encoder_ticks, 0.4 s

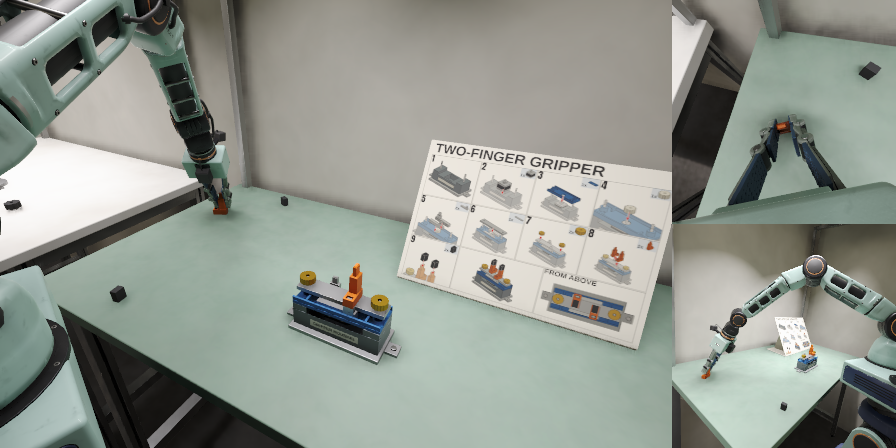R joints -38 59 17 77 -37 21 27, 507 545 43, 30 35 -89, 75 -66 0, 19. Torso joints 428. Base. Camera 123 -346 460, 60 65 -47, 74 -67 1
1612,2723,2244,2924,1622,2284,2359,19,428,0,0,2048

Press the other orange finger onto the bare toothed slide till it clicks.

1544,2615,2121,3054,1650,2249,2526,9,428,0,0,2048
